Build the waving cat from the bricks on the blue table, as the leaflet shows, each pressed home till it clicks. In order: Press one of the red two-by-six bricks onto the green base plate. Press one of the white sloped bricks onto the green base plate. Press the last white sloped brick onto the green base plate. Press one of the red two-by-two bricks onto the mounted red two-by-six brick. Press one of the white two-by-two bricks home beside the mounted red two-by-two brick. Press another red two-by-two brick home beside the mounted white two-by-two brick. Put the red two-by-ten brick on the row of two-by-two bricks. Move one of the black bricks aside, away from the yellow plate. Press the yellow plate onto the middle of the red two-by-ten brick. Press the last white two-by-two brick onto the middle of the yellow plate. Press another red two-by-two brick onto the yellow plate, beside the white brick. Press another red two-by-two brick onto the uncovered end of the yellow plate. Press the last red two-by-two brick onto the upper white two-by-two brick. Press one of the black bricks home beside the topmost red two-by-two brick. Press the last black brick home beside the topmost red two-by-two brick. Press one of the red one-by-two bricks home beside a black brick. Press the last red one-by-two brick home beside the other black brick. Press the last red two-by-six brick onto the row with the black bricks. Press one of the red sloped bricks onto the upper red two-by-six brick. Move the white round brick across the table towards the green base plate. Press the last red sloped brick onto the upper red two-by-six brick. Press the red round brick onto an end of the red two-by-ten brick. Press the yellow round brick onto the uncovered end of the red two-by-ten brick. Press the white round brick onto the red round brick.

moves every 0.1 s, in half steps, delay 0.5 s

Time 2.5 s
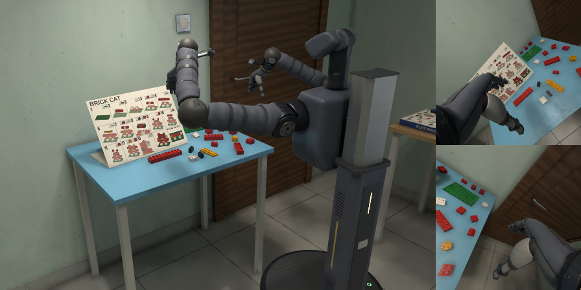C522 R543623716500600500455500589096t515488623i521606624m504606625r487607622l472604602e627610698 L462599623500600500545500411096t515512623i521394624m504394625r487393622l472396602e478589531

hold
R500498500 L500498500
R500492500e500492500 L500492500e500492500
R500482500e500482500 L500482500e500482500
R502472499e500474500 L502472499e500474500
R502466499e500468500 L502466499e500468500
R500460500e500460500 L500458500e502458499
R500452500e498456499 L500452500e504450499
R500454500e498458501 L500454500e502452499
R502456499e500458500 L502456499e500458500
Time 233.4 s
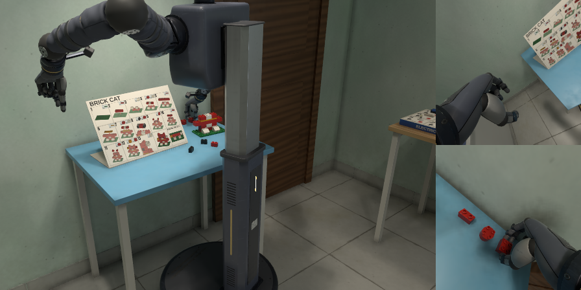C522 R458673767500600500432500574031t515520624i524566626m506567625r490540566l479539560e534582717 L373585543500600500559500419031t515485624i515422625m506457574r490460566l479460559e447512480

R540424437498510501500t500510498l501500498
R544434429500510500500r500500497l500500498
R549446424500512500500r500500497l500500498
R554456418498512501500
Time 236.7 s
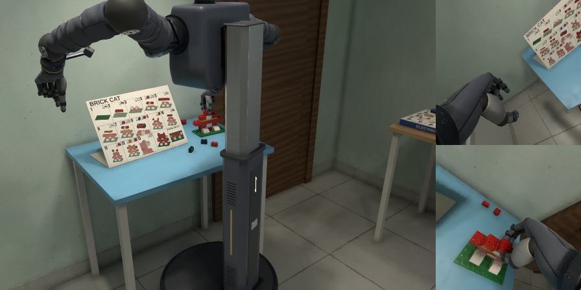C522 R482651731500600500447500585025t515524624i524564625m506564625r490543556l478542551e559554718 L373585543500600500558500419031t515485624i515422625m506457574r490460566l479460559e447512480

R502504499
R502502499
hold
hold
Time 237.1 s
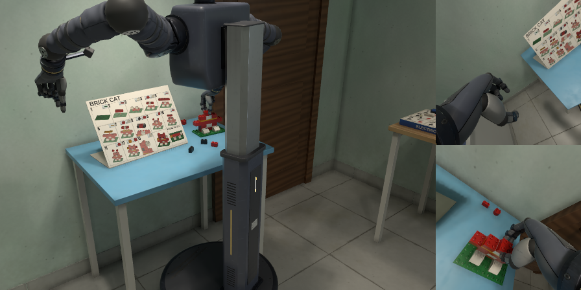C522 R482651731500600500447500585025t515524624i524564625m506564624r490543556l478542551e559555718 L373586543500600500558500419031t515485624i515422625m506457574r490460566l479460559e447512480

R500502500t502520495i498490497m499491497
R500500500t500501500i500499500m500499500
Rt500499500i500502500m500501500
Rt500498500i500503500m500503500
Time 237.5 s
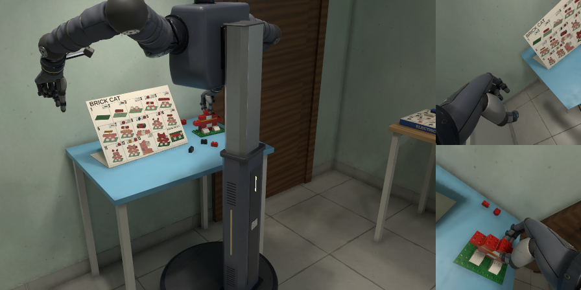C522 R482651731500600500447500585025t515524624i524564625m506564625r490543556l478542551e559554719 L373585543500600500559500419031t515485624i515422625m506457574r490460566l479460559e447513480

R502500499t500497500i500504500m500504500
R502496499t500494500i500508500m500508500r500499502l500499501
R500480500t500492500i500512500m500511500r500500504l501497503
R498466501t500495500i500509500r500499505l500499504
R500474500t500498500r500497505l501499503
Rm500502500r500497504l501500506
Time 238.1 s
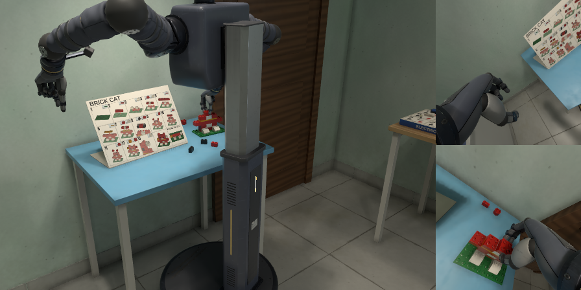C522 R482651731500600500447500585031t515521624i524567626m506567625r490543556l478542551e559554719 L373585543500600500558500419031t515485624i515422625m506457574r490460566l479460559e447513480

R500500500t500501500r500499504
hold
Rr500500502l500500501
Rt500497501i499505501m500496498
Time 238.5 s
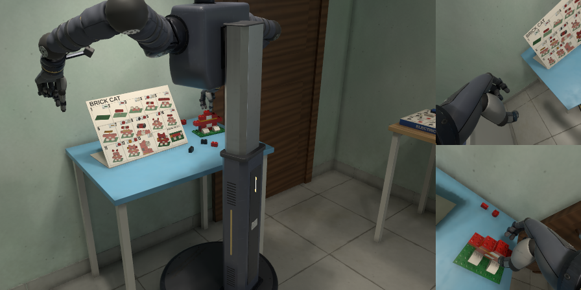C522 R482646731500600500447500585049t515514624i524578626m506577625r490542560l478540554e558549720 L373585543500600500558500419031t515485624i515422625m506457574r490460566l479460559e447512480

Rt500489501i496513501m499480488
Rt500480500i495521500m499467468
Rt500478498i494519498m500472459
Rt501483498i495514497m501485467r500500501
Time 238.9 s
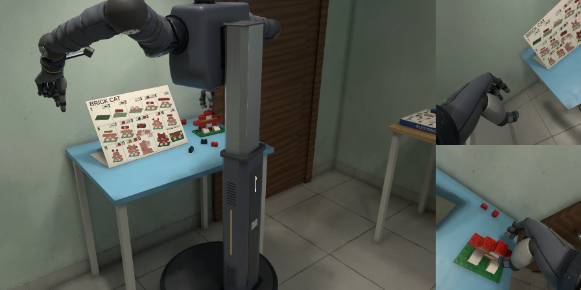C522 R482646731500600500447500585049t515515624i524578626m506579625r490540565l479539559e558548720 L373585543500600500558500419031t515485624i515422625m506457574r490460566l479460559e447512480

Ri496506498m501497480
hold
Rt500499500m500500495
hold
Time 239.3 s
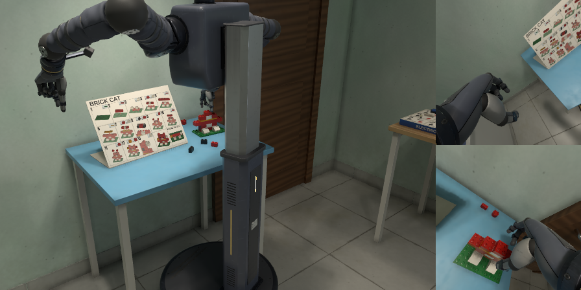C522 R482646731500600500447500585059t515500625i520596627m505551603r490540565l479539559e558548720 L373585543500600500558500419031t515485624i515422625m506457574r490460566l479460559e447512480

hold
hold
R500490485500490500500t500504501i500491501
R498480470500478500500t500512502i500484502
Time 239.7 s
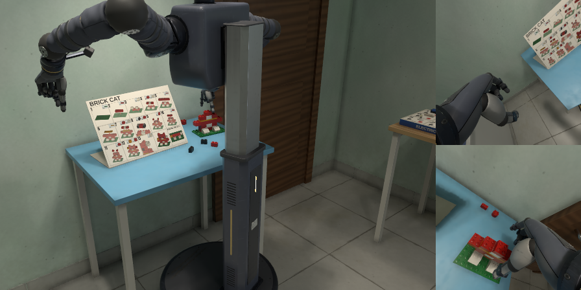C522 R482646731500600500447500585072t516488623i515605624m506544575r490540566l479539559e558548720 L373585543500600500558500419031t515485624i515422625m506457574r490460566l479460559e447512480

R496486451500472500500t500512501i500484501
R496498437500468500500t500513500i500487500
R497508432500466500500t500510500i500489500
R495514433500464500500t500511500i500495500
R495518433500464500500t500511500i500495500
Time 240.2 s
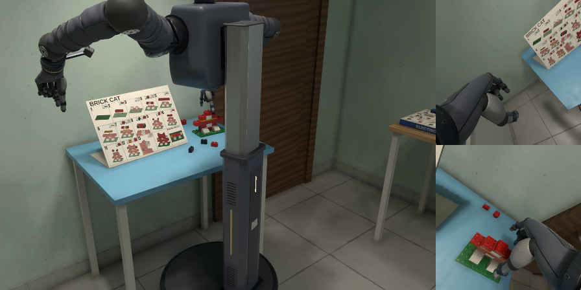C522 R482644729500600500443500582067t515490624i515600625m506543574r490540566l479539559e558547721 L373585543500600500558500419031t515485624i515422625m506457574r490460566l479460559e447512480

R496522435498466501500i501492500r500501499
R496528437498466501500t499500500i500498500r500501500
R495532439500464500500t500503500i500495500
R496536441500464500500t500501500i499502500
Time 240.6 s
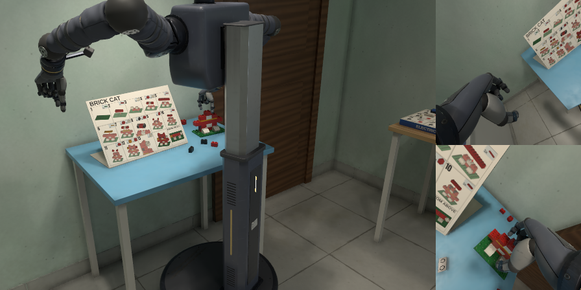C522 R481644716500600500424500566042t515506625i515582625m506543574r490540566l479539559e558544721 L373585543500600500558500419031t515485624i515422625m506457574r490460566l479460559e447512480

R497540445500466500500
R497546453500466500500
R497548459500468500500
R498546471498476501500
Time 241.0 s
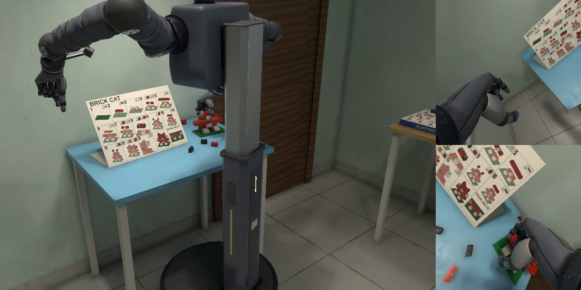C522 R480650701500600500410500543032t515513625i516577625m506543574r490541566l479539559e560551718 L373585543500600500558500419031t515485624i515422625m506457574r490460566l479460559e447512480

R499540482498486501500
R500524492
R499508498
hold
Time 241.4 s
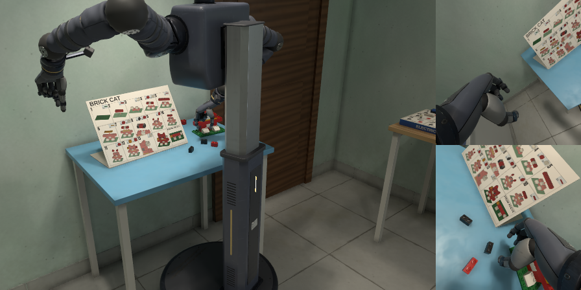C522 R479659690500600501402500518031t515515625i515578626m506543574r490541566l479539559e561561714 L373585543500600500558500419031t515485624i515422625m506457574r490460566l479460559e447512480

hold
R500510500500496500500t500505500i500495500
R501520498500492500500
R501526498500492500500t500505500i500495500
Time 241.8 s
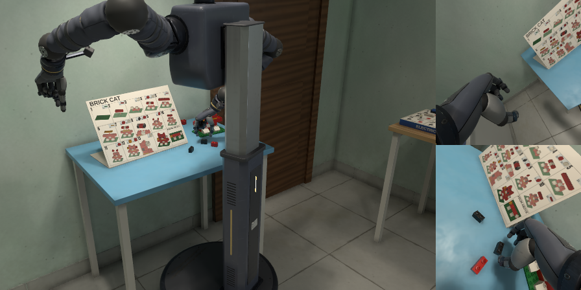C522 R479666687500600500400500509031t515515625i515578625m506543574r490541566l479539559e560568712 L373585543500600500558500419031t515485624i515422625m506457574r490460566l479460559e447512480

R500528500t500505500i500494500
R500524500t500504500i500494500
R500516500t500504500i500494500
Rt500505500i500494500
Rt500505500i500494500
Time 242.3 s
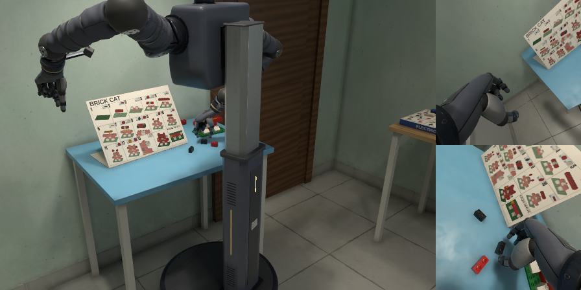C522 R479668686500600500400500506026t515518625i515575626m506543574r490541566l479539559e560570711 L373585543500600500558500419031t515485624i515422625m506457574r490460566l479460559e447512480

R500500500t500502499i500496499
R500496500t500507498i501493498m500500499r500500498l500500499
R500472500t501511497i502489496m500500497r500500497l501500497
R501448504500504500500t501512497i502489497
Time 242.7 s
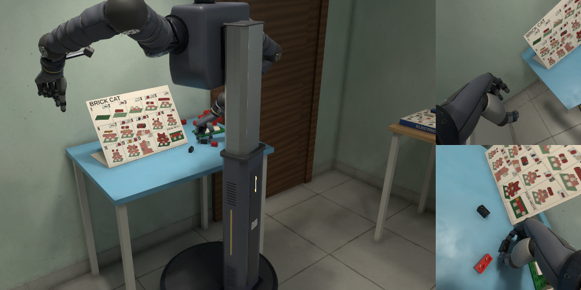C522 R479673686500600500400500504018t515523625i515569626m506543574r490541566l479539559e559573710 L373585543500600500558500419031t515485624i515422625m506457574r490460566l479460559e447512480

R504438515500516500500t501513497i502488497m500500497r500500497
R506438527500528500500i501489497m500500497r500500497l500500498e507448519
R507442540500534500500m500500497l500500498
R507448548500536500500t501512498i501488497m500500497r500500497l500500498
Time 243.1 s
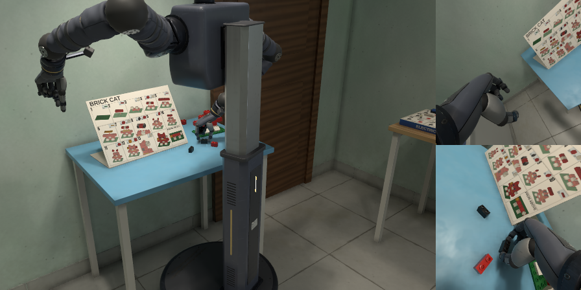C522 R479672686500600500400500504016t515524624i515567626m506543573r490541565l479539559e559573710 L373585543500600500558500419031t515485624i515422625m506457574r490460566l479460559e447512480

R509454554500536500500m500500497l500501498
R510456555500536500500m500500497r500500497l500501498
R511460559500534500500
R511466561500534500500m500501497r500501498l500501498
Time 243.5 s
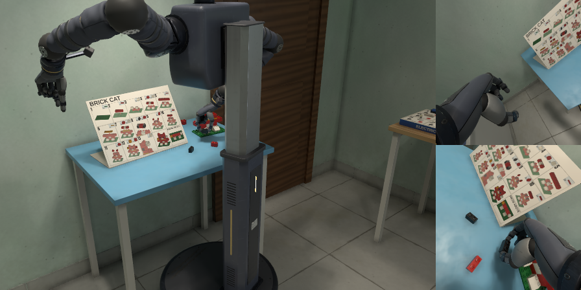C522 R480659691500600500402500519015t515525624i515566625m506543569r490541561l479539556e561563714 L373585543500600500558500419031t515485624i515422625m506457574r490460566l479460559e447512480

R514470563500536500500
R512474565500536500500
R513478567500534500500m500501499r499501499l500501499
R513482567500534500500
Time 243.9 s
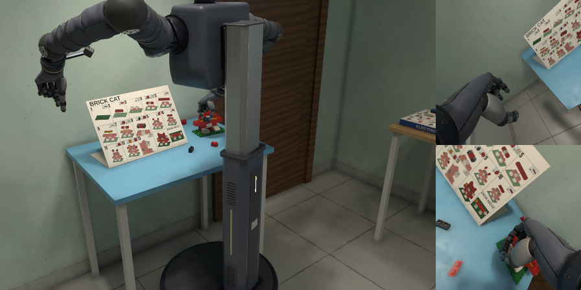C522 R482649702500600500411500545015t515525625i515566625m506543566r490541558l479540553e560551718 L373585543500600500558500419031t515485624i515422625m506457574r490460566l479460559e447512480

R513488567502534499500
R512494565502532499500
R510508551500524500500
R506518536499514498500
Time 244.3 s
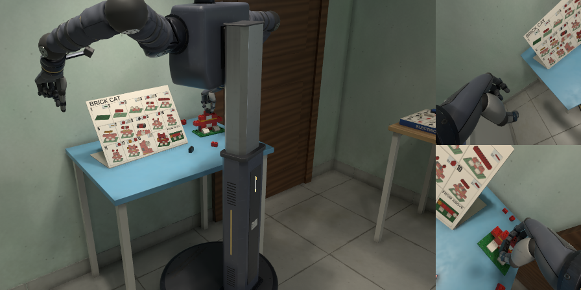C522 R484643716500600500425500567016t515525625i515567625m506544563r491541557l478541551e557539722 L373585543500600500558500419031t515485624i515422625m506457574r490460566l479460559e447512480

R503514518
hold
R500500500
hold
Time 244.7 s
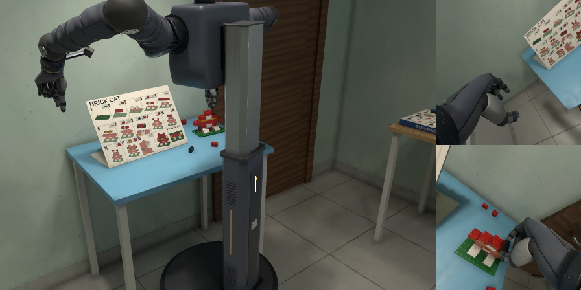C522 R487641731500600500444500583016t515525625i515567625m506545563r490542556l478542551e555534723 L373585543500600500558500419031t515485624i515422625m506457574r490460566l479460559e447512480

R500502500t501514496i502486496r500501499
R500510500t501517495i502483495
R500518500
R498522499
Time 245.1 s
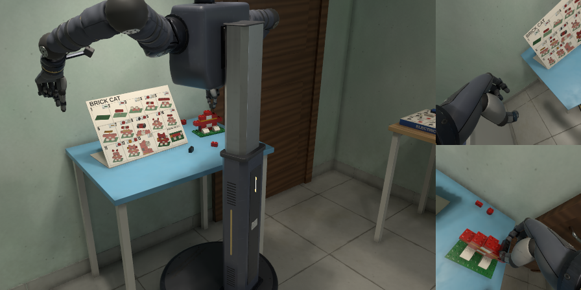C522 R488643734500600500447501585016t515525625i515567625m506545563r490542556l478542551e556537723 L373585543500600500558500419031t515485624i515422625m506457574r490460566l479460559e447512480

R498522499i503482495
R498520499
R498516499
R498512499
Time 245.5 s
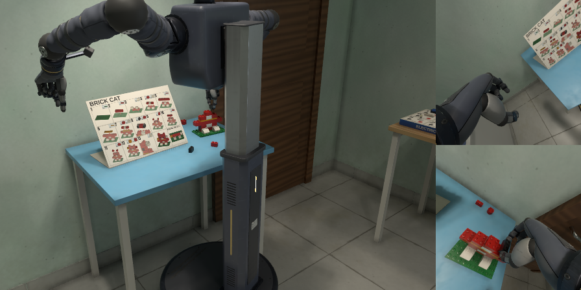C522 R488645734500600500447500585016t515525624i515566625m506545563r490543556l478542551e556538722 L373585543500600500558500419031t515485624i515422625m506457574r490460566l479460559e447512480

R499508498
hold
hold
R500506500
